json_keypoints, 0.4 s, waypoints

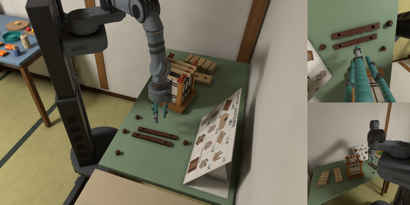R 345 -330 109, -1 1 -100, -100 5 1, 46. Base. Camera 115 -1142 999, 18 70 -69, 97 -24 0
{"arm": {"points": [346.0, -331.4, 228.6, 378.2, -331.6, 108.4, 312.5, -328.3, 108.8]}, "base": [0.0, 0.0, 0.000]}

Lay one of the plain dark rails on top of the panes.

{"arm": {"points": [340.0, -348.1, 175.7, 373.2, -348.9, 55.8, 307.5, -347.3, 55.6]}, "base": [0.0, -0.1, 0.000]}
